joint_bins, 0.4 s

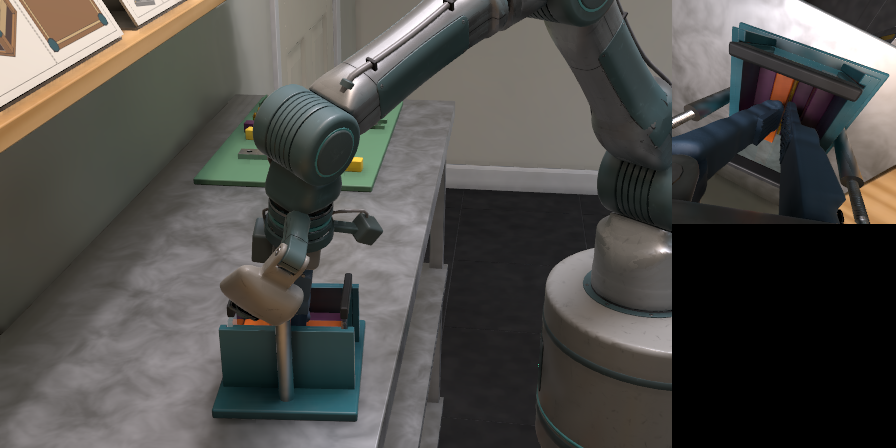R joints -67 34 78 -15 73 49, 328 531 55, 20 -16 -97, -37 90 -23, 4. Torso joints 16. Base. Camera -118 1296 574, 41 -81 -41, -90 -44 -2

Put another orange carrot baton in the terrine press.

127 129 125 128 131 128 19 128 128 128 128
